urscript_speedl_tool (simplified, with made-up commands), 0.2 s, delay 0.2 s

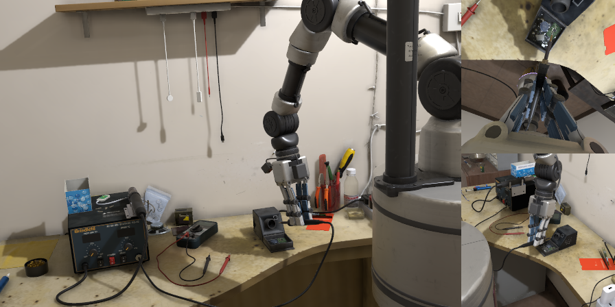R 155 521 1340, 15 97 -20, 84 -2 54, 17. Camera 1393, -1 24 97, 100 6 0

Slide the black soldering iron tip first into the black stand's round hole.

speedl(in_tool([0.012, 0.000, 0.001, 0.00, 0.00, 0.00]), a=5)
rq_move(255)
